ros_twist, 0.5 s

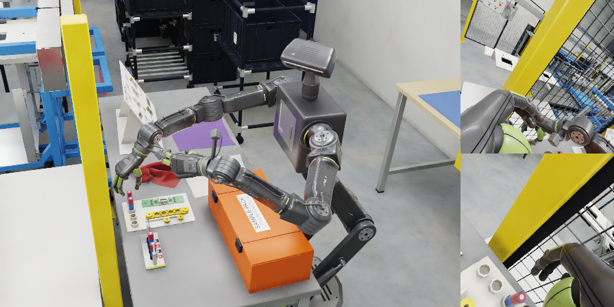R 701 36 116, 1 0 -100, 94 34 1, 43, tips 15 18 125, 23 76 125, 6 76 125, -10 40 66, -21 39 60. L 547 214 367, 1 -94 -34, -100 -1 0, 41, tips 15 -19 125, 24 -75 126, 6 -75 125, -10 -40 66, -22 -39 59. Base. Camera 758 1541 1257, -23 -80 -55, -97 25 3

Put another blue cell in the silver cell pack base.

right_twist: {linear: {x: 0.001, y: -0.003, z: -0.043}, angular: {x: 0.00, y: 0.00, z: 0.00}}
right_gripper: {position: 0.041}
right_thumb: {thumb_x: 0.000, thumb_y: 0.003, thumb_z: 0.000}
right_index: {index_x: 0.000, index_y: -0.003, index_z: -0.001}
right_middle: {middle_x: 0.000, middle_y: -0.005, middle_z: 0.000}
right_ring: {ring_x: 0.000, ring_y: 0.000, ring_z: 0.000}
right_little: {little_x: 0.000, little_y: 0.000, little_z: 0.000}
left_twist: {linear: {x: 0.000, y: 0.000, z: 0.000}, angular: {x: 0.00, y: 0.00, z: 0.00}}
left_gripper: {position: 0.041}
left_thumb: {thumb_x: 0.000, thumb_y: 0.000, thumb_z: 0.000}
left_index: {index_x: 0.000, index_y: 0.000, index_z: 0.000}
left_middle: {middle_x: 0.000, middle_y: 0.000, middle_z: 0.000}
left_ring: {ring_x: 0.000, ring_y: 0.000, ring_z: 0.000}
left_little: {little_x: 0.000, little_y: 0.000, little_z: 0.000}
cmd_vel: {linear: {x: 0.000, y: 0.000}, angular: {z: 0.000}}
